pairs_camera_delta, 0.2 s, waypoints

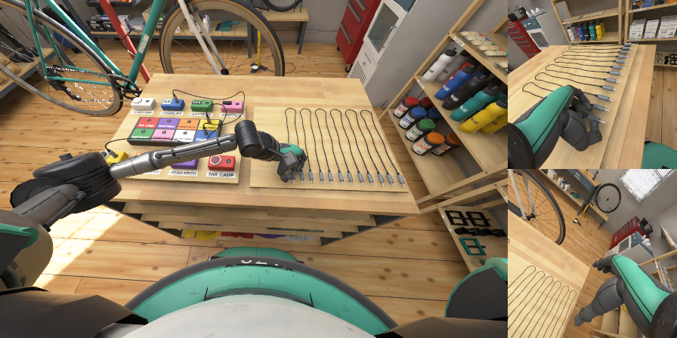R 327 -354 258, 1 52 86, 5 -86 51, 96, tips 15 -12 123, 21 106 124, 4 106 125, -13 107 122, -28 104 102. L 123 19 520, 25 71 65, -74 58 -34, 10, tips 18 -29 106, 18 -65 108, 6 -43 74, -10 -40 66, -22 -39 60. Base. Head 3 53. Camera 472, -1 -51 -86

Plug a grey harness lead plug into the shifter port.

R: position x=+0 y=+0 z=+0 | L: position x=+1 y=+4 z=+6 thumb thumb_x=+0 thumb_y=+0 thumb_z=+0 index index_x=+0 index_y=+0 index_z=+0 middle middle_x=+0 middle_y=+0 middle_z=+0 little little_x=+0 little_y=+0 little_z=-1 | base forward=+0 left=+0 turn_left=+0.0
